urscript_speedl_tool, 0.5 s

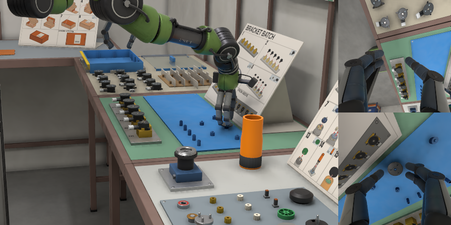R 178 473 1580, 1 100 -1, -37 0 -93, 46, tips 0 -32 145, 12 31 147, -12 31 146. L -164 320 1934, 0 100 0, 100 0 -8, 46, tips 0 32 145, 12 -31 147, -12 -32 147. Base. Camera 1311, 0 28 96, 100 -2 0

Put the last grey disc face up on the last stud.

speedl(in_tool([0.000, 0.000, 0.014, 0.00, 0.00, 0.00]), a=5) # right
rq_move(162) # right
set_thumb([0.000, 0.000, 0.000]) # right
set_index([0.000, 0.000, 0.000]) # right
set_middle([0.000, 0.000, 0.000]) # right
speedl(in_tool([0.000, 0.000, 0.000, 0.00, 0.00, 0.00]), a=5) # left
rq_move(161) # left
set_thumb([0.000, 0.000, 0.000]) # left
set_index([0.000, 0.000, 0.000]) # left
set_middle([0.000, 0.000, 0.000]) # left
set_base([0.000, 0.000, 0.000])
